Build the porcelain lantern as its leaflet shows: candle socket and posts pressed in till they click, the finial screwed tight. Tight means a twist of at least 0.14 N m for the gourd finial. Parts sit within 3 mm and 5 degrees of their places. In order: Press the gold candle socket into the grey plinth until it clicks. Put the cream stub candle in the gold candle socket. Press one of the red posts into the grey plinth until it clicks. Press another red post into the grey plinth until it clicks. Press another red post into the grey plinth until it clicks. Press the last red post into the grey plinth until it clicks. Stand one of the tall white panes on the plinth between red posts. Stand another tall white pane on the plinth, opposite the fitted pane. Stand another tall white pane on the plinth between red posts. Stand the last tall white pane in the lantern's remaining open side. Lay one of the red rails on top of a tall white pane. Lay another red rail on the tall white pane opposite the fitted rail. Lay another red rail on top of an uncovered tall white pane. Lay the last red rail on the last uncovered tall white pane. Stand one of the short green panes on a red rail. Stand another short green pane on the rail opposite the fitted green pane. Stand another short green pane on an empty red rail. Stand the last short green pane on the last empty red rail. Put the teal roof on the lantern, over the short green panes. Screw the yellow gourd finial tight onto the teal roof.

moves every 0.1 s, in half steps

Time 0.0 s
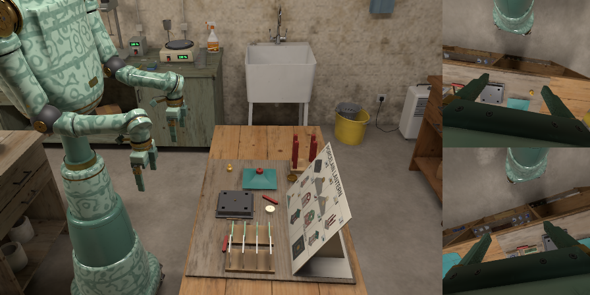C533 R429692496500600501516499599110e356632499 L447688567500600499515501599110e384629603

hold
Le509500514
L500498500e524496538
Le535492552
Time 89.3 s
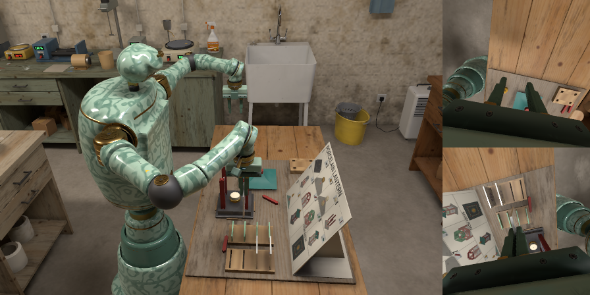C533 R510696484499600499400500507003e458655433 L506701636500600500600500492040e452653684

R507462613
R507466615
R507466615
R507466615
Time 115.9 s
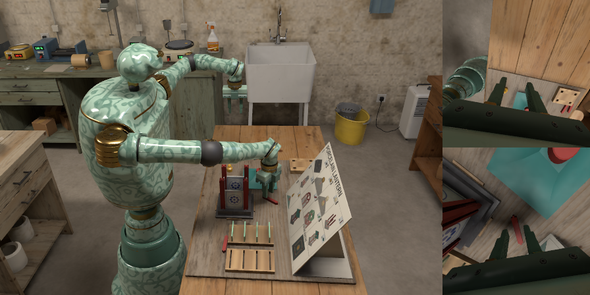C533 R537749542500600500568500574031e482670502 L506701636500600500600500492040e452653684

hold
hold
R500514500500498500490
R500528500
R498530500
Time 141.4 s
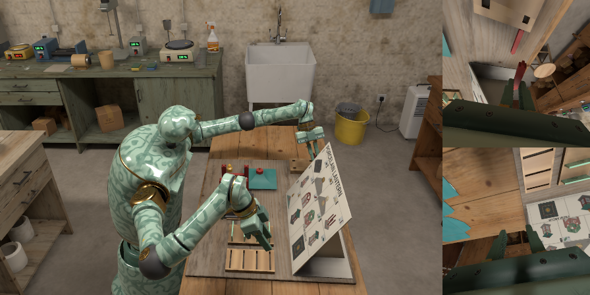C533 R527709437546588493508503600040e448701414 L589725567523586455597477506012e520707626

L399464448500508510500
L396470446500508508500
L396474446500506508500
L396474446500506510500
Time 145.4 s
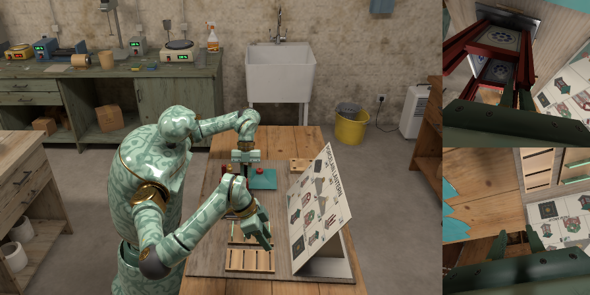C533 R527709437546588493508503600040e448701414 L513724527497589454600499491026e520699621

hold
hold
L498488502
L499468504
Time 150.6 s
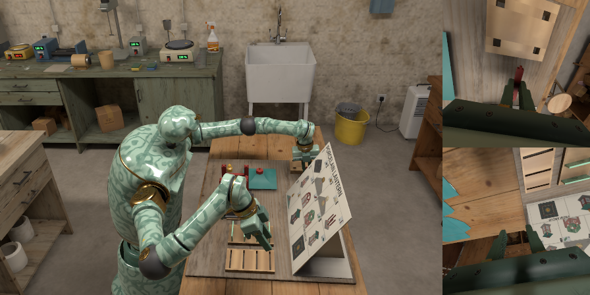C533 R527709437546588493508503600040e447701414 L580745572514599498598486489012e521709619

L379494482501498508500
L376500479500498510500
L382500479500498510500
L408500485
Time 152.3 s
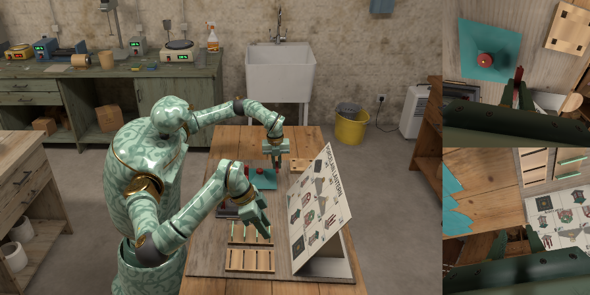C533 R526695437547588493508503600040e446689416 L548732567509600499599491491012e513689632

R500464500e493462505 L498462500e485460495
R500458500e493456505 L500458500e484456493
R496454501e493454507 L498456500e484454493
R498458500e493456505 L498458500e485458495
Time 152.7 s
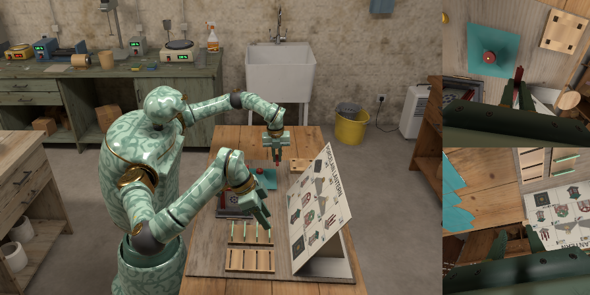C533 R526686437547588493508503600040e445680417 L548723567509600499599491491012e509680630

R500458500e495456507 L500456500e486456492
R500460500e495460507 L500460500e486460492
R500460500e495458507 L498460500e486460492
R500456500e495454507 L500458500e486458492
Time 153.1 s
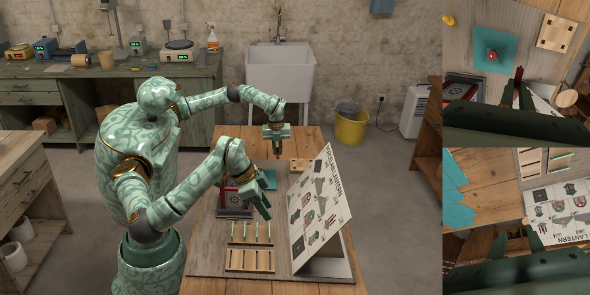C533 R526679437547588493508503600040e444670419 L548716567509600499599491491012e506670629

R498460502e495458507 L500462500e488460492
R500466500e497464507 L500466500e489466494
R502468500e497464505 L500468500e488468492
R502474500500500500500e495464505 L500472500e490470492
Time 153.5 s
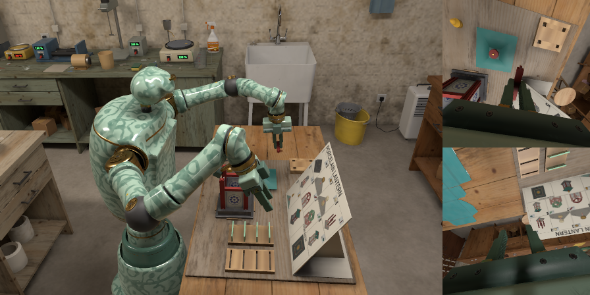C533 R527670437547588493508503600040e444661421 L549707567509600499599491491012e504662627

R500486500e496478503 L500486500500500502500e493484495
L500498500
R502500500
hold
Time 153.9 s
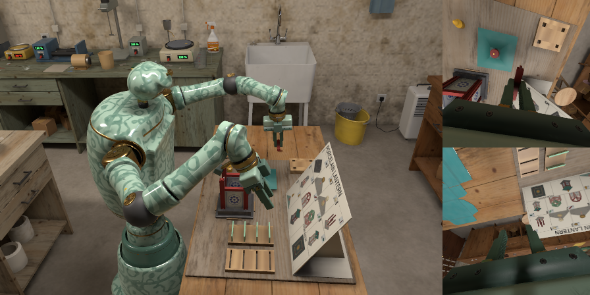C533 R527669437546588493508503600040e443659421 L549706566507600499599493490012e503661626

hold
hold
L482498491
L461498479
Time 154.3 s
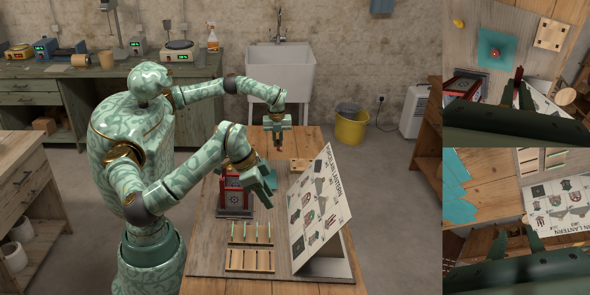C533 R527669437547588493508503600040e443659421 L548706566508600499599492491012e503660626

L436496463500500502500
L415496451499498504500
L406498444
L405498447501500504500
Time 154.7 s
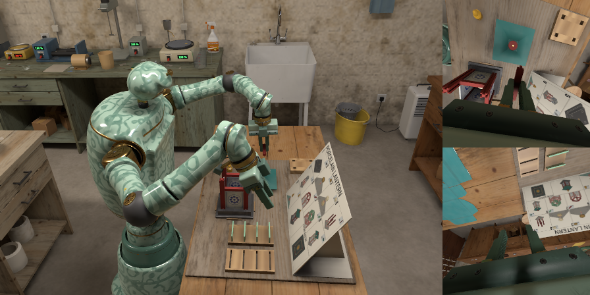C533 R527668437547588493508503600040e443659421 L531705556507600499599493492012e503657625

L402498445
L402498443499500504500
L402498443499498504500
L402498443499498504500
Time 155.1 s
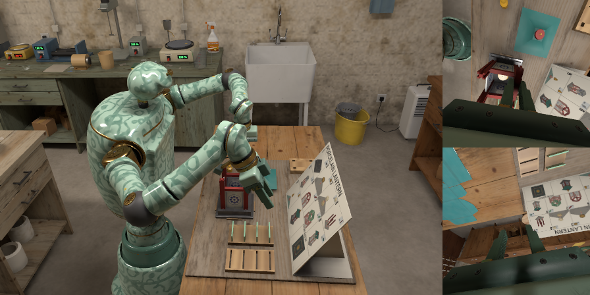C533 R527668437547588493508503600040e443659421 L513705546505600499600495492012e503651617

L406498444499500504500
L413500449501500504500
L441512466501500504500
L468520482
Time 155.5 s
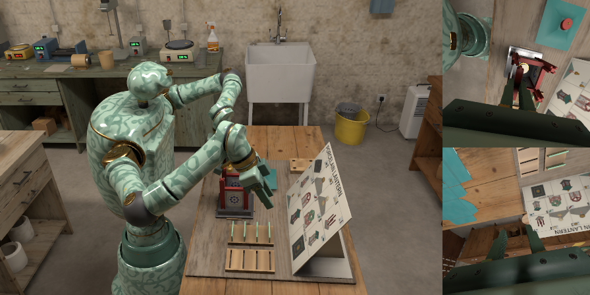C533 R527668437547588493508503600040e443659421 L493707534502600500600498492012e501647606

L489516494
L496506499
hold
hold
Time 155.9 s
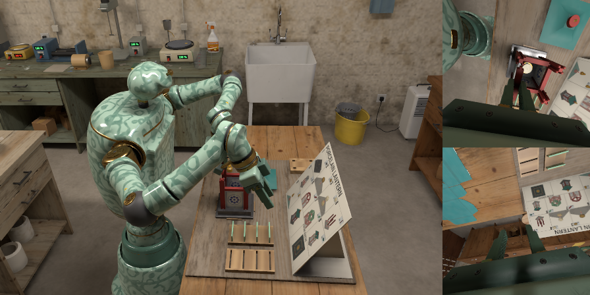C533 R527668437547588493508503600040e443659421 L491709533502600500600498492012e502649605

hold
hold
hold
L498510500501500504500
L498522500503500506500
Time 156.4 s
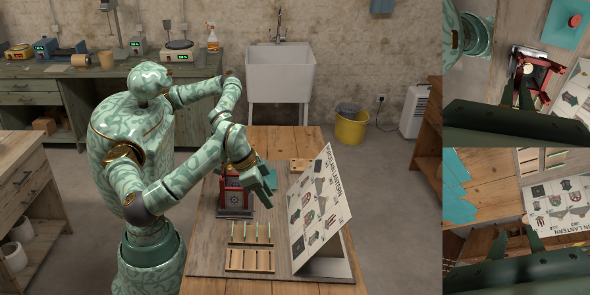C533 R527668437547588493508503600040e443659421 L491710533500600500600500492012e502649605

L500522500503500504500
L500516500
L498508500
hold
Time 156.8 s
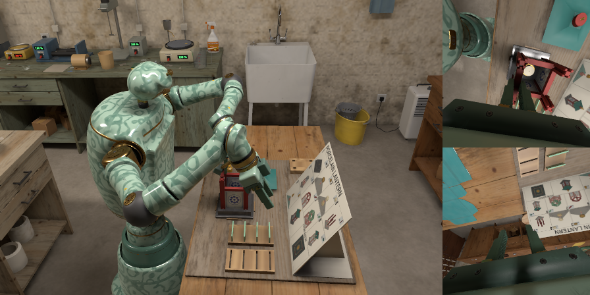C533 R527668437547588493508503600040e443659421 L491714533499600501600501492012e503652604

hold
L500518500
L500538500
L498548500
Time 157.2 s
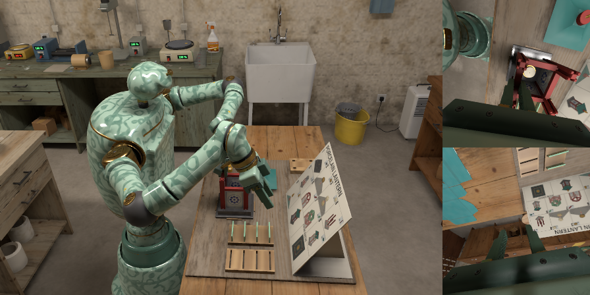C533 R527668437547588493508503600040e443659421 L491718533499600501600501492012e503655603

L498546502e508540499
L498532500
L500518500
L500508500
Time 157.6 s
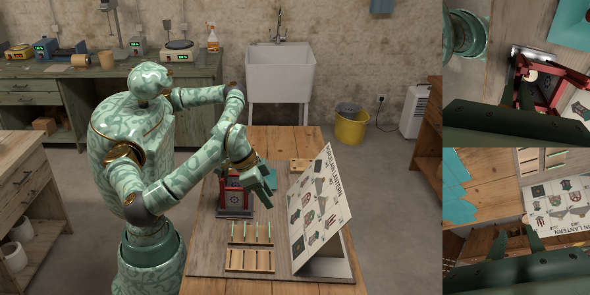C533 R527668437547588493508503600040e443659421 L491725533499600501600501492012e505661603

hold
hold
L498500500500500502517
hold
hold
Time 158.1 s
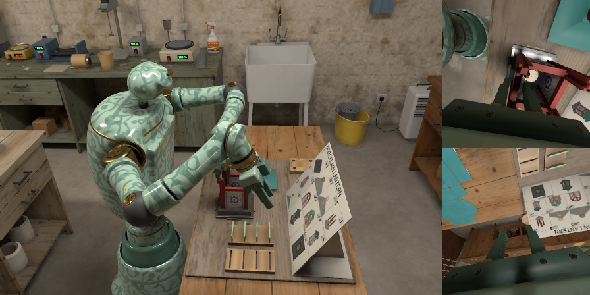C533 R527668437547588493508503600040e443659421 L491725533498600501600502492028e505661603

hold
R499502504500498502500 L498496502
R495516515501490504500 L498478502
R491534528501478506497 L500456502
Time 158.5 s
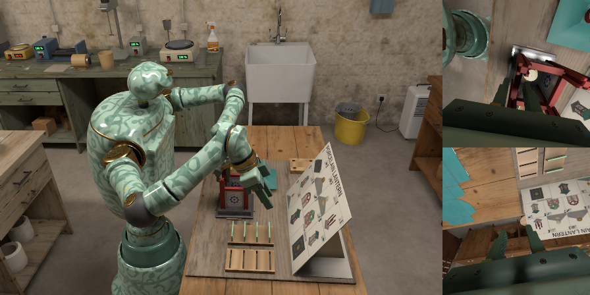C533 R526671439545589496503503600040e443659421 L491722533498600501600502492029e504660604

R486556545500464510500 L502430510
R481574563499452516500 L505416526500500500503
R479582571497446519500 L509434561
R479584573497444517497 L517462592
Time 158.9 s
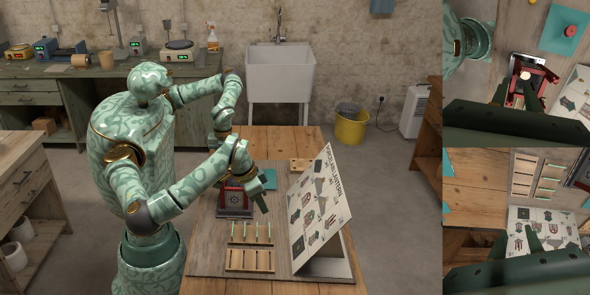C533 R522688452534594509467503594034e444665420 L493708542499600500600502492032e502650612

R479586571495444517500 L520482608
R476586570493444518500 L519490610502500500500
R476586568491444516500 L519494610
R478586565490444514496 L521494612502500500503e467518608
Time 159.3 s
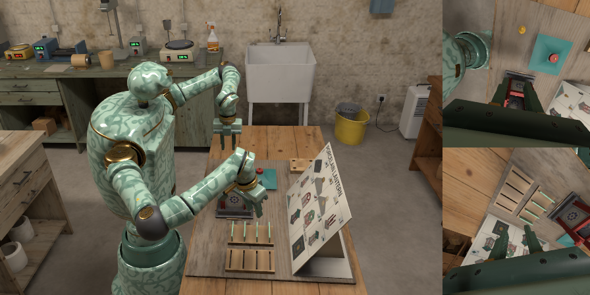C533 R518707467517598514430502571029e448672422 L498706566499600500600501492032e498649635

R478586565488442512500 L521494614
R480584565488444512500 L519494610
R479584563486444511500 L519494610502500500500
R479584561485444507496 L519494612
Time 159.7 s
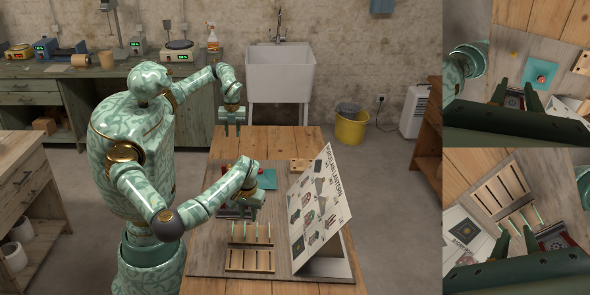C533 R513726481503600508406500535025e457681428 L502704590499600500600501492035e487654658

R482582558485448505500 L519494612
R485580550485452505500 L519494612502500500504
R489564530490470502500 L521494612
R494542513 L521494610
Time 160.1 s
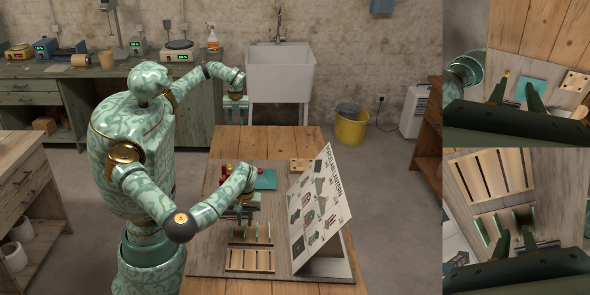C533 R511741490499600499400499507026e463690436 L507703614500600500600500492039e472660674

R498522502 L518494607
L517494603
L515496581
L508498553
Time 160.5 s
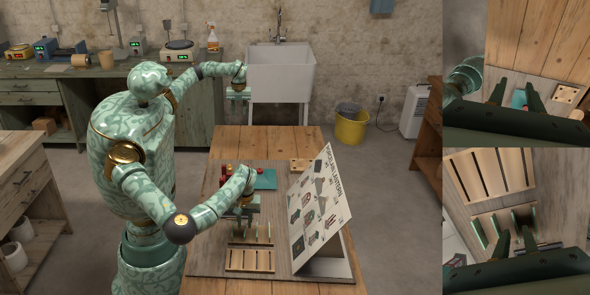C533 R511743491500600500400500508026e463692436 L510702633500600500600500492039e460664681

L503498526
hold
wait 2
L500500500
R498502500500500500487
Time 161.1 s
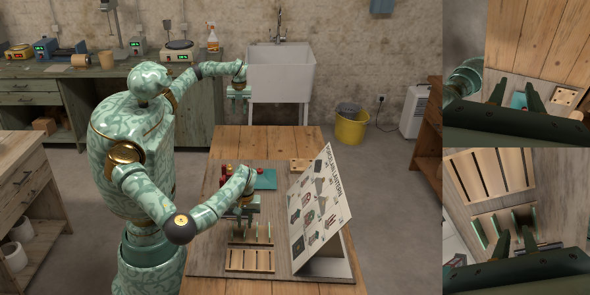C533 R511743490500600500400500508026e463692436 L511701635500600501600500492039e459665682

R498516502
R501530504502500500500
R500534502
R500530500
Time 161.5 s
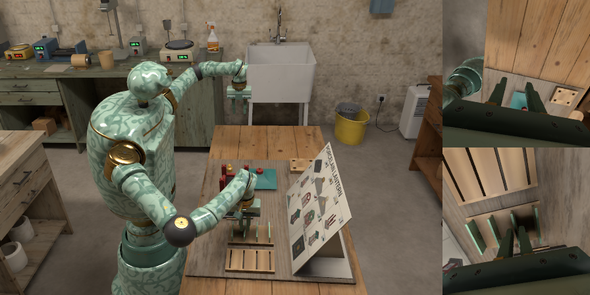C533 R511749491500600501400499508013e462695437 L511702635500600501600500492039e459665682

R498516500
R498504500
hold
R500500500500500500487
